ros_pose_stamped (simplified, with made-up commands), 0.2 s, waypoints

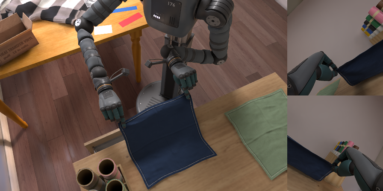R 544 56 1011, 47 62 -62, 37 50 78, 0, tips 13 41 125, 16 52 126, 6 45 63, -11 43 56, -22 42 51. L 322 212 1011, 53 66 -53, -33 -41 -85, 0, tips 9 -43 124, 17 -50 125, 6 -45 63, -10 -43 56, -22 -41 51. Camera 776 295 1779, -42 -26 -87, -49 87 -2
right_pose: {position: {x: 0.5436, y: 0.0557, z: 1.0114}, orientation: {x: 0.287, y: 0.854, z: 0.411, w: 0.140}}
right_gripper: {position: 0.0000}
right_thumb: {thumb_x: 0.0129, thumb_y: 0.0411, thumb_z: 0.1248}
right_index: {index_x: 0.0164, index_y: 0.0524, index_z: 0.1259}
right_middle: {middle_x: 0.0063, middle_y: 0.0451, middle_z: 0.0627}
right_ring: {ring_x: -0.0106, ring_y: 0.0427, ring_z: 0.0556}
right_little: {little_x: -0.0222, little_y: 0.0421, little_z: 0.0508}
left_pose: {position: {x: 0.3218, y: 0.2124, z: 1.0113}, orientation: {x: -0.825, y: 0.288, z: -0.163, w: 0.458}}
left_gripper: {position: 0.0000}
left_thumb: {thumb_x: 0.0088, thumb_y: -0.0429, thumb_z: 0.1239}
left_index: {index_x: 0.0169, index_y: -0.0500, index_z: 0.1251}
left_middle: {middle_x: 0.0063, middle_y: -0.0446, middle_z: 0.0628}
left_ring: {ring_x: -0.0098, ring_y: -0.0433, ring_z: 0.0557}
left_little: {little_x: -0.0217, little_y: -0.0414, little_z: 0.0507}

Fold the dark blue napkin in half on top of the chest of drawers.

right_pose: {position: {x: 0.5431, y: 0.0581, z: 1.0538}, orientation: {x: 0.287, y: 0.856, z: 0.408, w: 0.138}}
right_thumb: {thumb_x: 0.0167, thumb_y: 0.0610, thumb_z: 0.1175}
right_index: {index_x: 0.0202, index_y: 0.0336, index_z: 0.1182}
right_middle: {middle_x: 0.0063, middle_y: 0.0443, middle_z: 0.0633}
right_ring: {ring_x: -0.0108, ring_y: 0.0429, ring_z: 0.0553}
right_little: {little_x: -0.0215, little_y: 0.0412, little_z: 0.0514}
left_pose: {position: {x: 0.3205, y: 0.2148, z: 1.0529}, orientation: {x: -0.814, y: 0.272, z: -0.166, w: 0.485}}
left_gripper: {position: 0.0005}
left_thumb: {thumb_x: 0.0170, thumb_y: -0.0604, thumb_z: 0.1174}
left_index: {index_x: 0.0203, index_y: -0.0324, index_z: 0.1171}
left_middle: {middle_x: 0.0063, middle_y: -0.0446, middle_z: 0.0627}
left_ring: {ring_x: -0.0099, ring_y: -0.0436, ring_z: 0.0555}
left_little: {little_x: -0.0210, little_y: -0.0406, little_z: 0.0514}
